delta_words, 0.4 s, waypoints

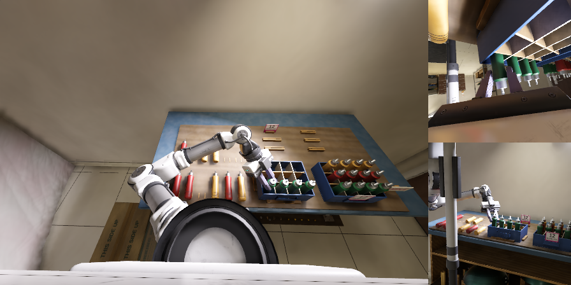R 212 540 221, 54 64 -56, 72 0 69, 30. Base. Camera 1451, 0 79 61, 100 0 0

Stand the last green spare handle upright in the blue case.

R down 6 open 15 B500500500
